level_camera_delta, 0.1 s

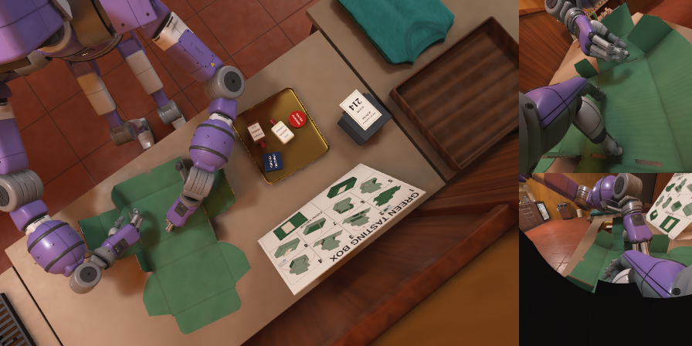R -410 1127 35, -23 79 57, 92 -1 38, 25, tips 16 34 124, 23 79 125, 7 68 127, -10 42 60. L -243 1163 52, -1 100 -2, 65 2 76, 96, tips 16 10 123, 24 -106 124, 7 -108 125, -10 -40 66. Base. Camera 1179, 0 99 15, 100 0 0

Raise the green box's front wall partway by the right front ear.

R500501500500500500508t500494501i501502500m499500498r500499505 L501511504503500499491t499498500i500500500m500512502r500500500 B500500500
